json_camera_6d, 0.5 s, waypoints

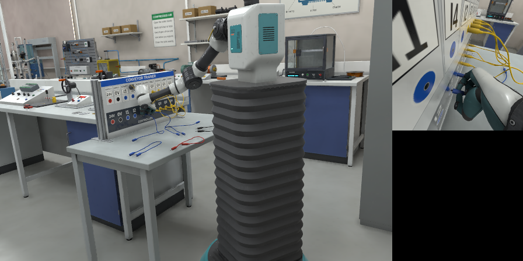R -322 -92 2031, -35 79 51, 58 -24 78, 0, tips 12 37 104, 18 57 108, 7 45 62, -10 43 56, -22 42 51. Base. Camera 1256, -6 -97 -25
{"arm": {"position": [-0.322, -0.092, 2.031], "rotation": [-0.730, -0.570, 0.377, 0.585, -0.236, 0.776], "gripper": 0.000, "thumb": [0.012, 0.037, 0.104], "index": [0.018, 0.057, 0.108], "middle": [0.007, 0.045, 0.062], "ring": [-0.010, 0.043, 0.056], "little": [-0.022, 0.042, 0.051]}, "base": [0.000, 0.000, 0.000]}

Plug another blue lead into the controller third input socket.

{"arm": {"position": [-0.313, -0.091, 2.023], "rotation": [-0.734, -0.569, 0.371, 0.578, -0.236, 0.781], "gripper": 0.005, "thumb": [0.012, 0.032, 0.104], "index": [0.018, 0.060, 0.108], "middle": [0.007, 0.045, 0.062], "ring": [-0.010, 0.043, 0.055], "little": [-0.022, 0.042, 0.051]}, "base": [0.000, -0.001, 0.001]}
